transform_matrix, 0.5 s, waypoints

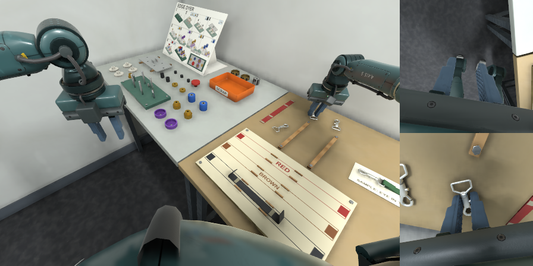R 566 -553 13, 13 -6 -99, 44 90 0, 14. L 434 153 142, 0 0 -100, 0 -100 0, 32. Base. Camera 108 -13 445, 69 -12 -71, -16 -99 0
right matrix: -0.887 0.443 0.129 0.566 0.438 0.897 -0.064 -0.553 -0.144 0.000 -0.990 0.013; gripper: 0.014
left matrix: 1.000 0.001 0.003 0.434 0.001 -1.000 0.000 0.153 0.003 0.000 -1.000 0.142; gripper: 0.032
base: 0.000 0.000 0.000

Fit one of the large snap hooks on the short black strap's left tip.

right matrix: -0.888 0.441 0.129 0.567 0.437 0.898 -0.057 -0.549 -0.141 0.006 -0.990 0.024; gripper: 0.000
left matrix: 1.000 0.001 0.002 0.434 0.001 -1.000 0.000 0.153 0.002 0.000 -1.000 0.142
base: 0.000 0.000 0.001
